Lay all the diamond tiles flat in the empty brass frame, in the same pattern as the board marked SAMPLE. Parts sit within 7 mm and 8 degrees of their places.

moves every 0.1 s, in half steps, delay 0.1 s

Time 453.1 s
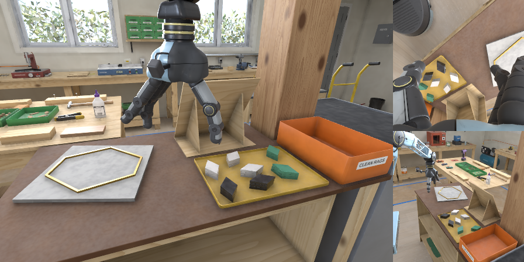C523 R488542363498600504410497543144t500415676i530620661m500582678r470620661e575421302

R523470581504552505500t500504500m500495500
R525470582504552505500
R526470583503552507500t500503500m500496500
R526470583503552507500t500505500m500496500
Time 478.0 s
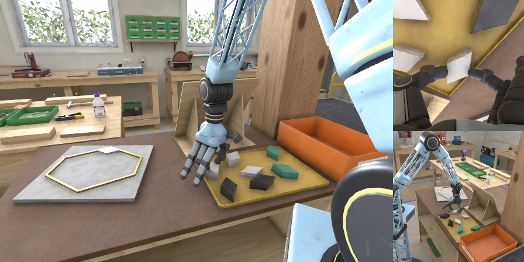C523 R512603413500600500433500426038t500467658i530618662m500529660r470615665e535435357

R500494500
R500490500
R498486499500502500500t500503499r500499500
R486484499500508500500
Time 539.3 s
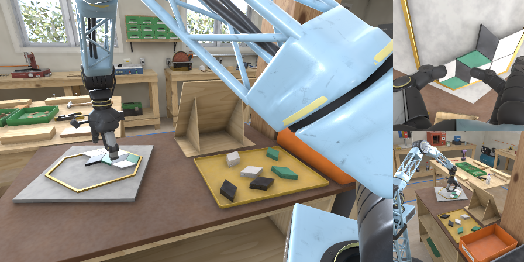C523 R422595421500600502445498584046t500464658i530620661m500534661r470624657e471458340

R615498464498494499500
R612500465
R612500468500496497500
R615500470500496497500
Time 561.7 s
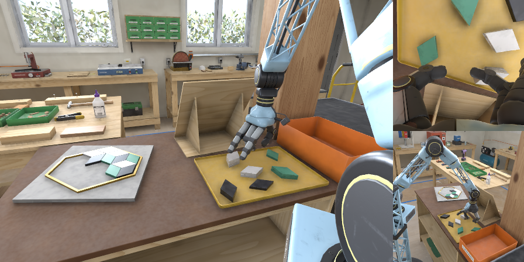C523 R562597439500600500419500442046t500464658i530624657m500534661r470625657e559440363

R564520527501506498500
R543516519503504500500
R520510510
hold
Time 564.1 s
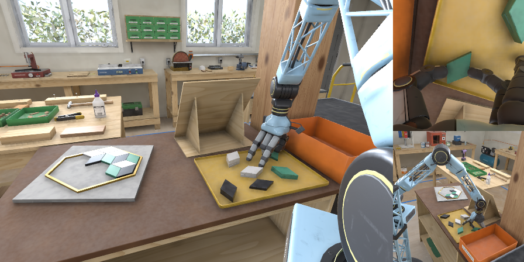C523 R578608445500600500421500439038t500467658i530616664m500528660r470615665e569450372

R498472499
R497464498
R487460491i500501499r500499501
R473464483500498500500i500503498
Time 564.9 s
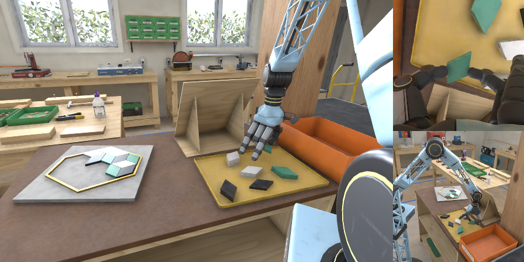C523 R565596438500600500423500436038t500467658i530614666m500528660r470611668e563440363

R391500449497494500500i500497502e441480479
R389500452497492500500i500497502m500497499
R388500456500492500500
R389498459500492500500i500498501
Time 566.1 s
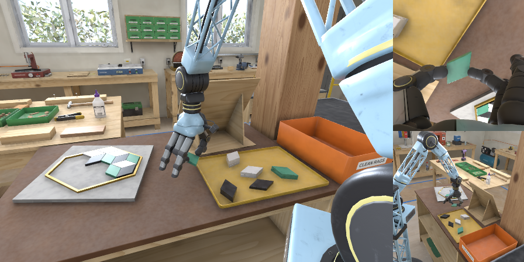C523 R490596415501600500434500425038t500467658i530611668m500528660r470611668e526435353

R383500492500494500500
R381500493500494500500e435522498
R381500498500492503500
R380500502500492503500
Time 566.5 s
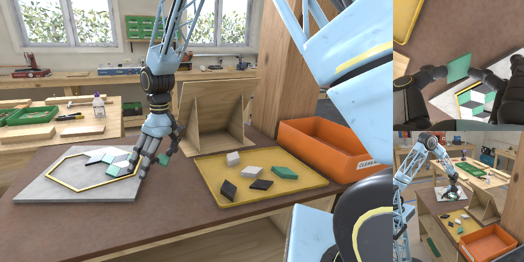C523 R464596414501600499438500421038t500467658i530611667m500528660r470611668e513439354

R382500506502492501500
R381500511500492500500
R382498513500494500500
R382500516502494501500
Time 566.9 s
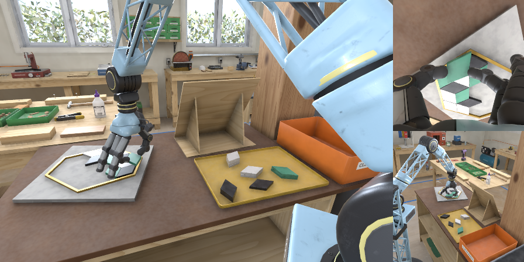C523 R438596416501600499443500418038t500467658i530611667m500528660r470611668e500447356

R383500519500492503500
R383500522500492503500
R386504528502494501500
R387508530502494501500
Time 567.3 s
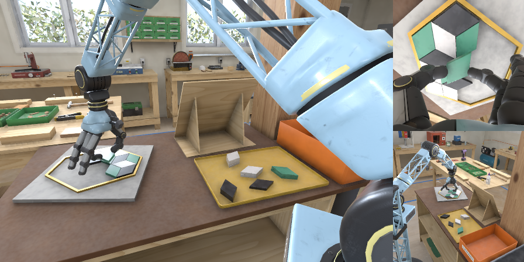C523 R413596421500600499447499415038t500467658i530611667m500528660r470611668e487460359

R397512529502494501500
R415514530502494501500
R435514522
R455512514502496504500
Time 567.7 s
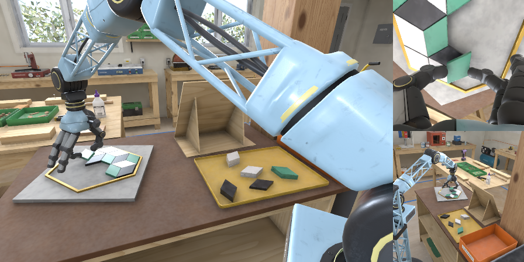C523 R392599428501600499451500413038t500467658i530611667m500528660r470611668e474477363

R478506506
hold
hold
R499506502
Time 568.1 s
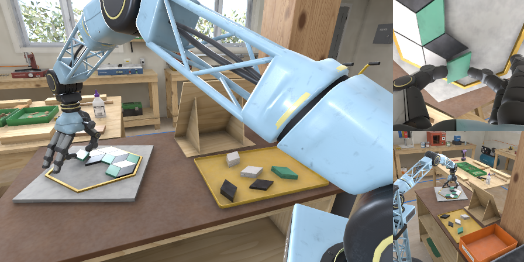C523 R387600429500600500452500412038t500467658i530611667m500528660r470611668e471483364

R498512503
R498514503
R499512502
R500510500
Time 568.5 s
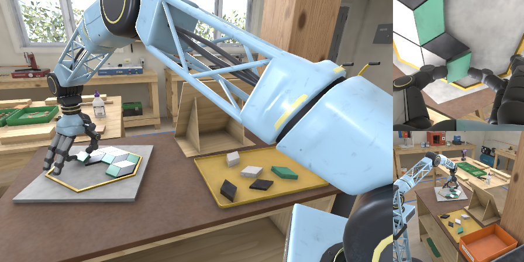C523 R387602430500600500452500412038t500467658i530611667m500528660r470611668e470485365

R500508500
R504504501
R506502502
hold
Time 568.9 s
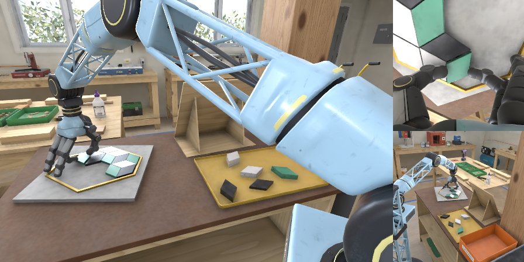C523 R387604430499600500452500412038t500467658i530611667m500528660r470611668e470486365

hold
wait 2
R500502500t500501499m500498499
Rt500501500m500499500r500500501
Rt500499500m500501500
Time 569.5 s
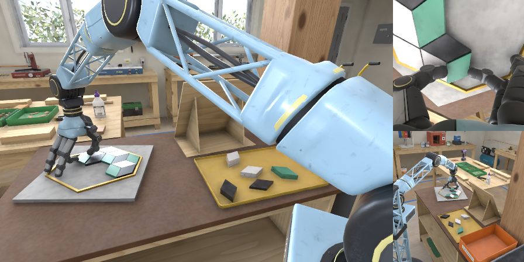C523 R388604430499600500452499412038t500467658i530611667m500528660r470612667e471486365

hold
R498496499t500498500m500502500r500500499
R501490498t500498500m500502500r500501499
R514484495t500497500m500504500r500500499
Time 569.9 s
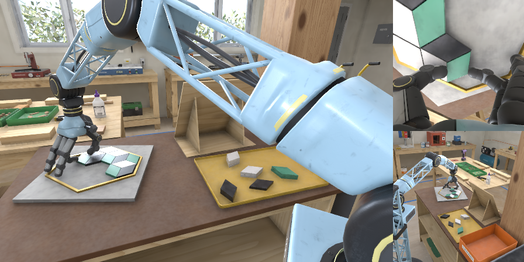C523 R388604430499600500452499412040t500466658i530611667m500530661r470611668e471486365

R531480491501502498500t500498500i500506496r500506496
R553478484500506500500t500499500i500510493r500509493
R572482478498508499500i500511492r500510493e536430484
R592488472498510499500i500508494r500507494
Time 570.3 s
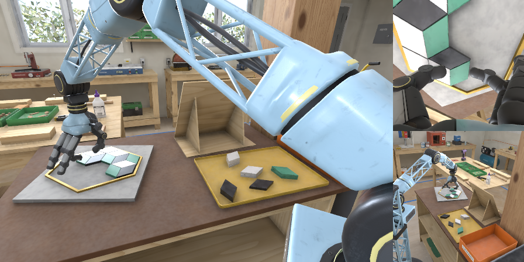C523 R396600427499600500450500414046t500464658i530618663m500533661r470618662e475477364

R605494467500510500500i500504496
R612498465500510500500i500502498r500503498
R612498465498510499500i500503497
R611500466498510499500
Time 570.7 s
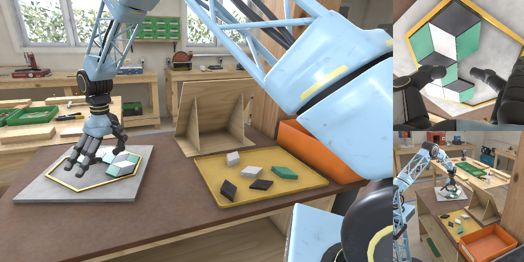C523 R419599420499600501443500418046t500464658i530621660m500533661r470625657e486460359

R611500466498512499500
R612498465498512499500r500502498
R612498465500510497500i500504496
R611500466500510497500
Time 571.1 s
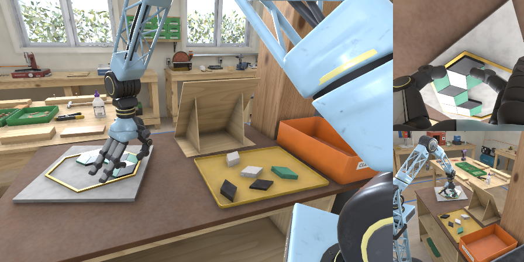C523 R443599412499600501437500423046t500464658i530622660m500533661r470623659e498447355

R612500468498512499500
R612500468498512499500
R612498465498510499500
R610498464498510499500e545468476
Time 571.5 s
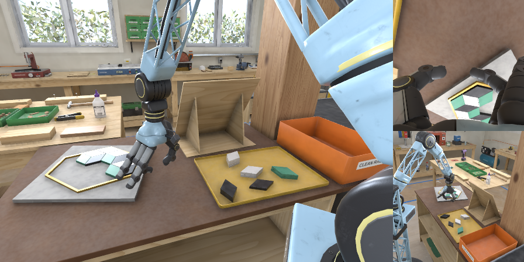C523 R468599404499600501430500428046t500464658i530622660m500533661r470623659e510438350

R612500465498510499500e544470477
R611500466500512497500e548474481
R612500468500512497500e550476482
R612500465498510499500e551478480
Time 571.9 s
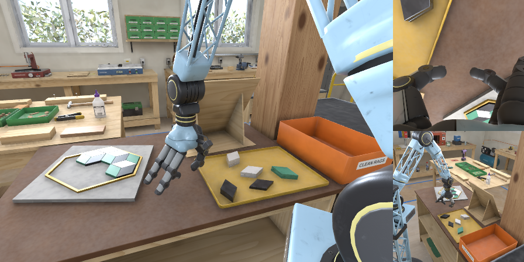C523 R492599396499600501424500434046t500464658i530622660m500533661r470623659e521431345

R609500465498510499500
R601498469498510499500
R586500473498508499500
R564500480498506499500
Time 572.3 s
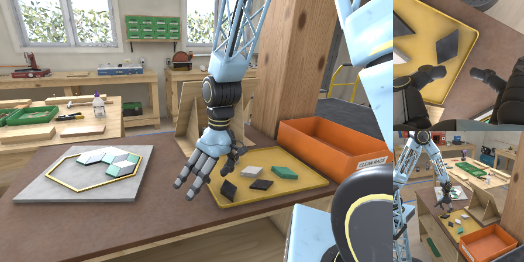C523 R515599389499600500420499440046t500464658i530622660m500533661r470623659e533426341

R544500487500506497500
R522500494
R507500497
R502500501500500500500
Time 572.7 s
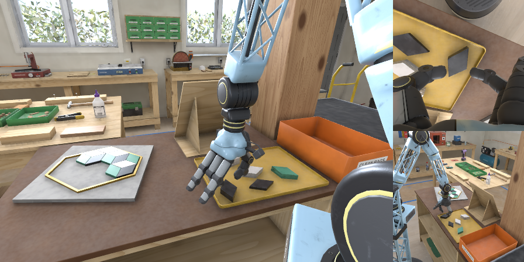C523 R523599386500600500418500443046t500464658i530622660m500533661r470623659e538425339

R500500500
hold
R500502500
R500512500500496500500
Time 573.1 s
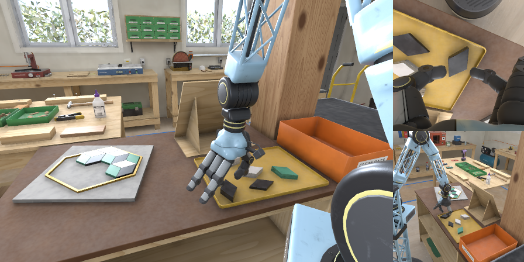C523 R523599386500600500418500443046t500464658i530622660m500533661r470623659e538425339

R500522503500494500500
R500526503
R500524500500498500500i500503497m500498500r500502498
R500516500t500504500m500494500
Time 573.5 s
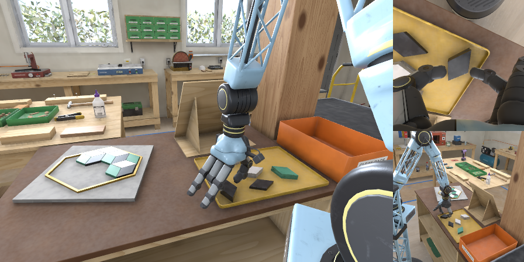C523 R523603386500600500420500441046t500464658i530622660m500533661r470623659e537427344

R500508500
R500504500m500495500r500502498
Rt500504500
Rt500502500m500497499
Rt500502499i500501499m500496498r500499500
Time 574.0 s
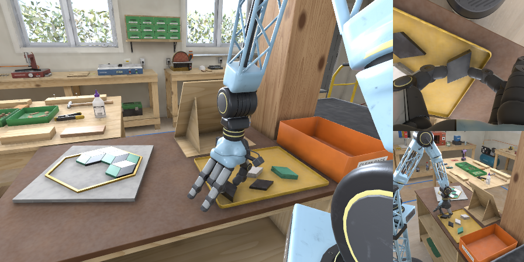C523 R523605386500600500420500440038t500467658i530621661m500529661r470622660e536428346

Ri500499501r500498502
Ri500498502r500498502
Ri500498501r500499500
R500496500
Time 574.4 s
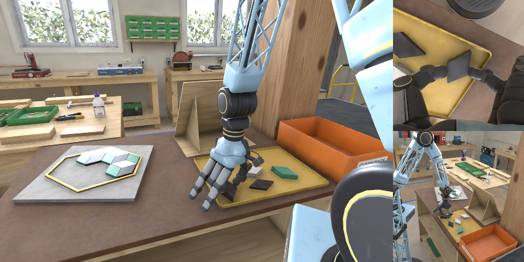C523 R523605386500600500420500440038t500467658i530619662m500528660r470618663e536428346

R497492500i500499501r500499501
R485484504i500495504r500494504
R467478508500504500500
R442478515500508500500i500499501r500497502
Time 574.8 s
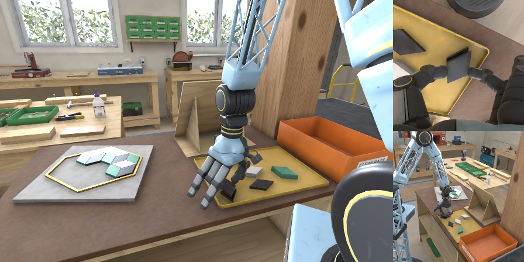C523 R521603387500600500420500440038t500467658i530615665m500528660r470614666e536428345

R420482521500510500500i500501499r500498501
R398490528500510500500
R383496532500512500500i500501499
R378500533500514500500i500499501
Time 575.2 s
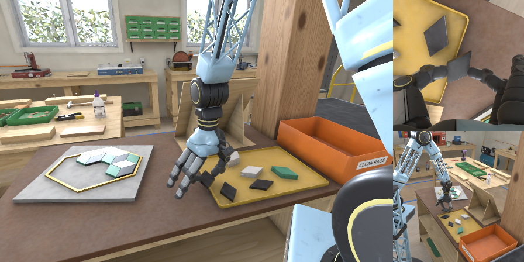C523 R502600392500600500415500447038t500467658i530614666m500528660r470610668e527428343

R378502533500516500500
R378500533500516500500e427530509
R378500533500514503500i500502498e428532507
R378500533500514503500
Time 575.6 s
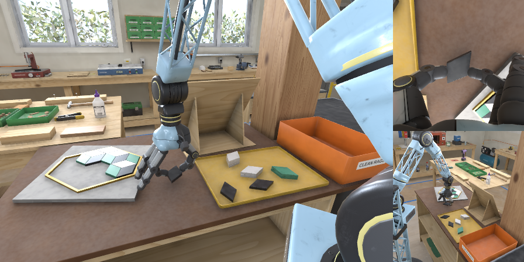C523 R475600400501600500410501457038t500467658i530614666m500528660r470610668e511434345

R379500534502514501500
R378500533502514501500i500498501
R378500533502514501500i500496503
R379500534502514501500i500495503
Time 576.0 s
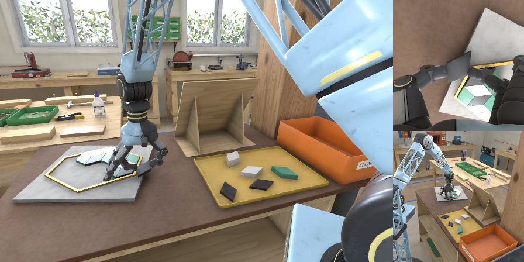C523 R449600407501600500405501468038t500467658i530615665m500528660r470610668e496442347

R379500534500514503500
R378500533500514503500
R378500533502514501500
R378500533502514501500
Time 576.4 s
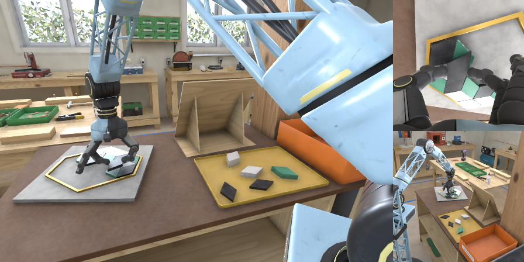C523 R422600415501600500402500478038t500467658i530610668m500528660r470610668e482454349

R379500534500514503500
R384500535500514503500
R385502533502514501500
R393502529502512501500
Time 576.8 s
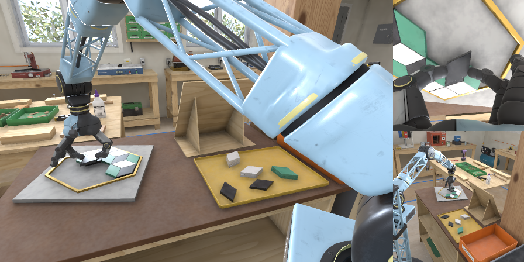C523 R396600423501600499401501490038t500467658i530610668m500528660r470610668e468471352

R405500525500510503500
R430500521500508503500
R451500514502506501500
R473500507
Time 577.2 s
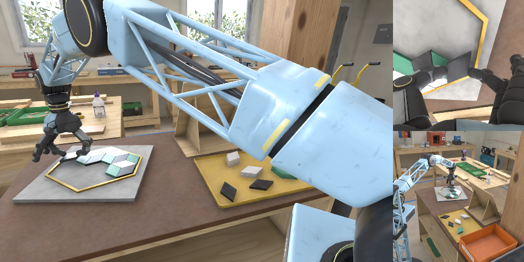C523 R377600428501600499400501497038t500467658i530610668m500528660r470610668e459491355

hold
R503500502500500503500
R502498501
hold
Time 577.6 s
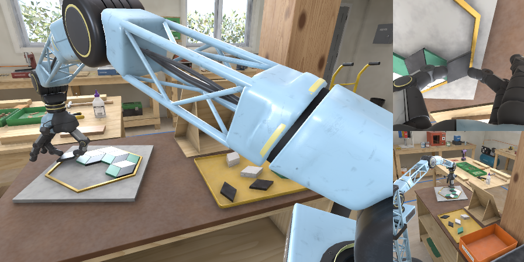C523 R375600429500600500400500498038t500467658i530610668m500528660r470610668e457495356

R500504503
R501510506
R501512506501500498500
R500512503
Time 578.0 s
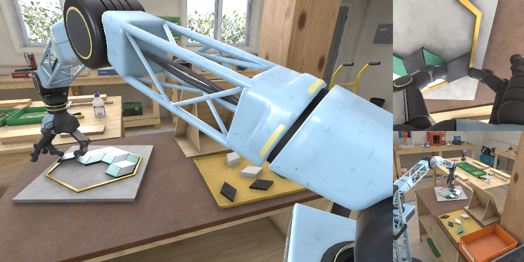C523 R375602429500600500400500498038t500467658i530610668m500528660r470610668e457496356

R500510500
R502510501
R502508501
R504504501
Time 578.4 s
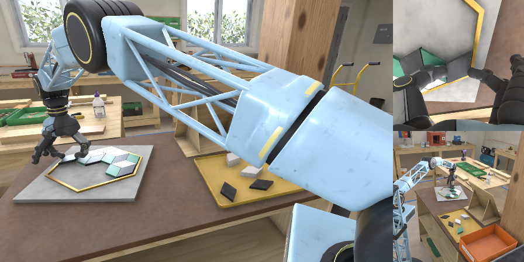C523 R375604430501600500400501498038t500467658i530610668m500528660r470610668e456498357

hold
hold
hold
R500502500m500497499
Rt500501500m500499500
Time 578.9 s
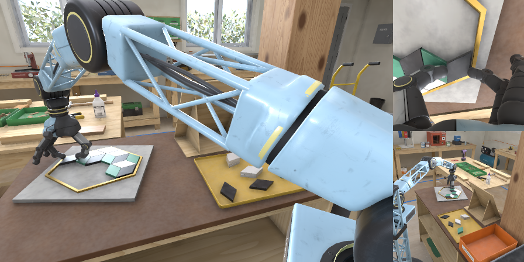C523 R376604430501600500400501498038t500467658i530610668m500528660r470610668e457497357

Rt500499500m500501500
hold
R500496500t500498500m500501500
R500492500t500498500m500502500
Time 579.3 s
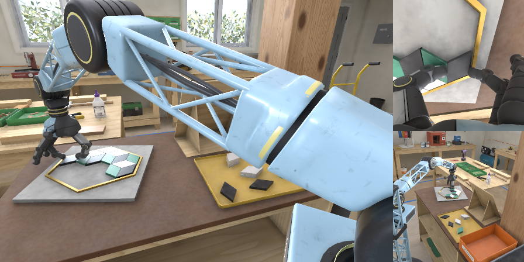C523 R376604430501600500400501498039t500466658i530610668m500529661r470610668e457498357

R500486500t500497500i500504497m500504500r500504497
R503484500t500498500i500509494m500504500r500509494
R515482496498496499500t500499500i500510493r500511492
R531482491498492499500i500509493r500509493e513456489
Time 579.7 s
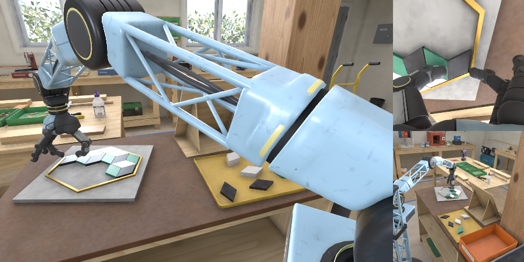C523 R376602430501600500400501497045t500464658i530616664m500533661r470616664e457496356

R554484487500488500500i500506495r500506495
R574490479500484500500
R596494476500480500500r500502498
R612496475500476500500i500501499r500501499
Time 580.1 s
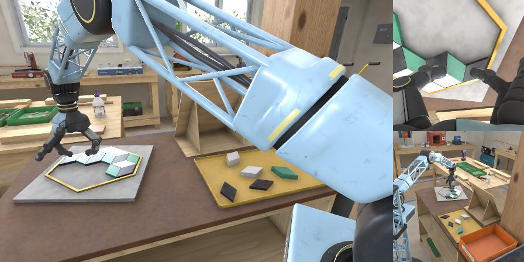C523 R389599426501600500401501487046t500464658i530624658m500533661r470623658e462482354

R618498474500474500500r500501499
R619498475498474499500
R620498478498474499500
R618498479498474499500
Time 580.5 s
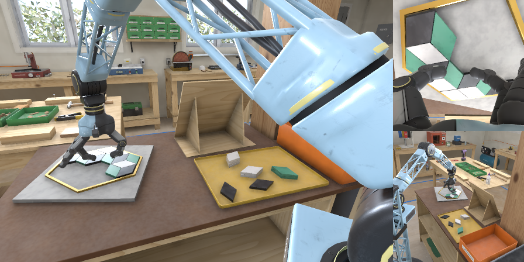C523 R415599420500600500405500467046t500464658i530624657m500533661r470624657e476462352

R619500482500476497500
R619500482498476499500
R619500482498474499500e564454500
R621498486498474499500
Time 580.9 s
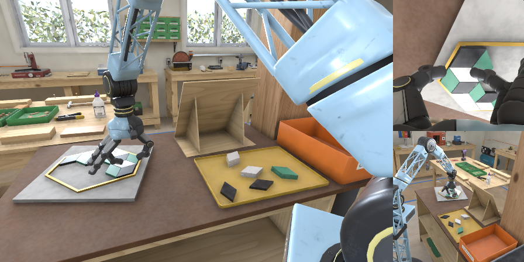C523 R441599416500600500414500449046t500464658i530624657m500533661r470624657e492449353

R618498487500474497500
R620500491500476497500
R620500491498476499500
R620500491498474499500
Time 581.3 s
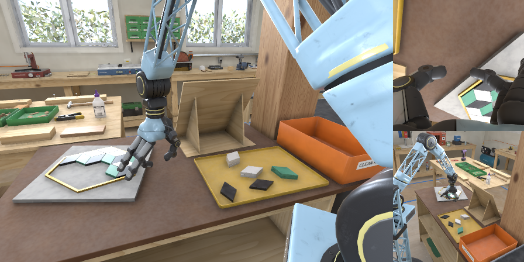C523 R468599413500600500425500433046t500464658i530624657m500533661r470624657e507441352

R622498495500474500500
R621498496500476500500
R621500496498476499500
R620500498498474499500
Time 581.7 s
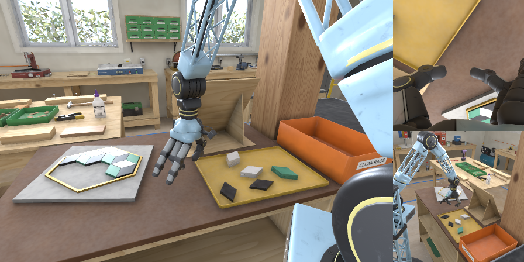C523 R494599411500600500440500420046t500464658i530624657m500533661r470624657e524435353

R622500499500474500500
R620500501500476500500e567490496
R621500503500476497500e565492495
R618500504500476497500e570494499
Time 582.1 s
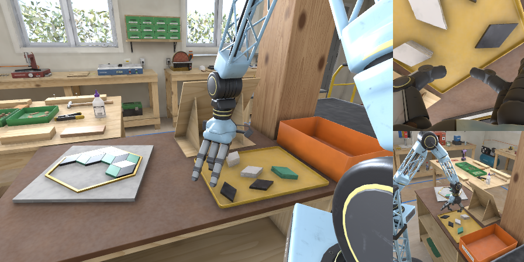C523 R520599411499600500457500410046t500464658i530624657m500533661r470624657e540432353

R610500505500478500500e567496499
R594500506500480500500
R568500505501486498500
R548498502501490498500
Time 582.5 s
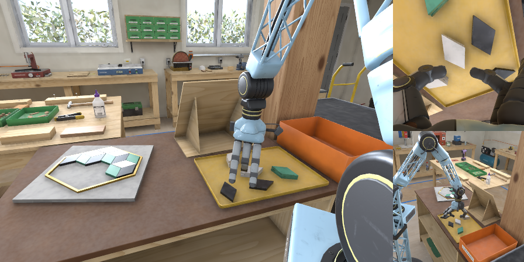C523 R543599411500600500473500404046t500464658i530624657m500533661r470624657e555431352

R524498500
R509500501
hold
hold
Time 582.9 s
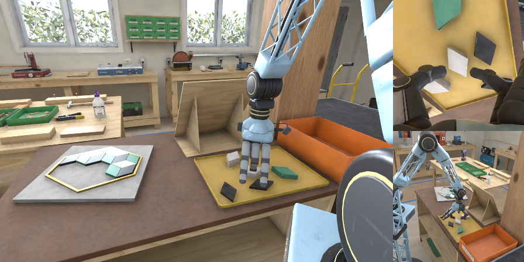C523 R547599412500600500476500403046t500464658i530624657m500533661r470624657e559431352

R500510500500496500500
R502522501498494499500
R502528501498494499500
R499526502500496500500m500498499
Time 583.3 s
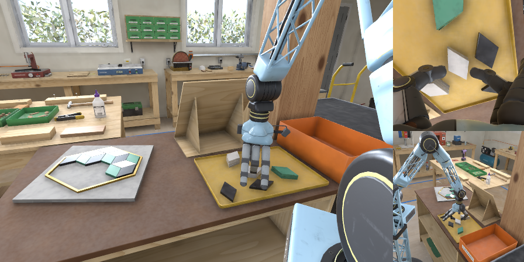C523 R548602412500600500479500402046t500464658i530624657m500533661r470624657e559433354

R500516500t500504500m500494499
R500510500
Rt500503500m500495500
Rt500505500m500501500
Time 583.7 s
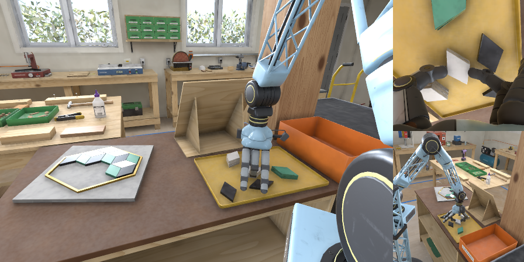C523 R547606412500600500480500402039t500467658i530624657m500529660r470624657e559435357

Rt500502499i500499501m500498499r500500501
Rt500502499i500495505m500497499r500495505
Ri500493506r500493506
Ri500492506r500494505
Ri500495504r500497502
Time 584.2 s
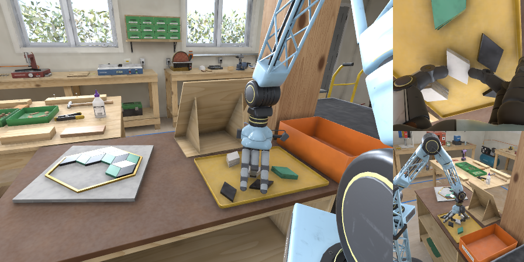C523 R547605412500600500480500402038t500467658i530621661m500529660r470620661e559435357

R500498500i500495504
R500492500i500495503r500502498
R501486498i500497502
R498484499i500498501
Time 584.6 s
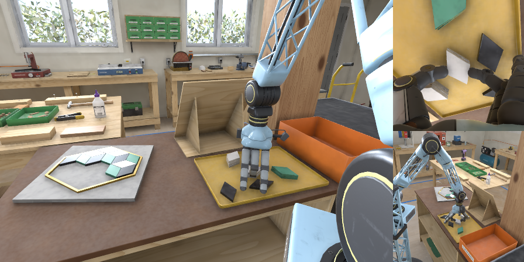C523 R547605412500600500480500402038t500467658i530613666m500529660r470612667e559435357

R485482497
R469482495500502500500
R444486492500504500500
R424490489500504500500
